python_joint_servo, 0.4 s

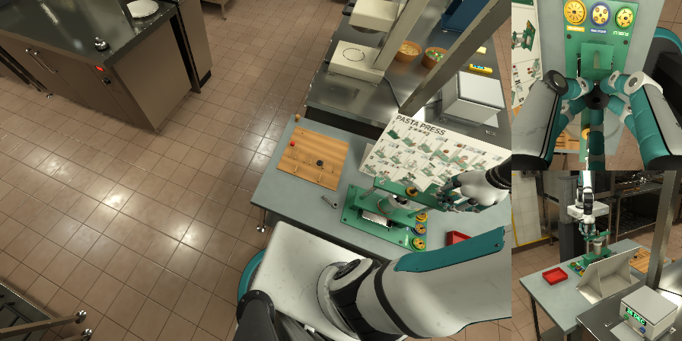R joints 33 16 114 0 50 -165, 455 -256 278, 0 -1 -100, -67 74 -1, 23, tips 0 -20 146, 19 -6 146, 11 16 146, -11 16 146, -19 -6 146. Torso joints 722. Base. Camera 1 212 890, 43 19 -88, 41 -91 0
arm.servo_j([0.574, 0.273, 1.992, -0.005, 0.868, -2.873])
arm.gripper.move(0.023)
arm.move_thumb(0.000, -0.020, 0.146)
arm.move_index(0.019, -0.006, 0.146)
arm.move_middle(0.011, 0.016, 0.146)
arm.move_ring(-0.011, 0.016, 0.146)
arm.move_little(-0.019, -0.006, 0.146)
torso.move(0.722)
base.move(0.000, 0.000, 0.000)

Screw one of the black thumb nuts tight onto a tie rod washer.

arm.servo_j([0.572, 0.293, 2.007, -0.012, 0.828, -2.866])
arm.gripper.move(0.009)
arm.move_thumb(0.000, -0.009, 0.141)
arm.move_index(0.005, -0.002, 0.138)
arm.move_middle(0.003, 0.005, 0.138)
arm.move_ring(-0.002, 0.003, 0.138)
arm.move_little(-0.006, -0.003, 0.139)
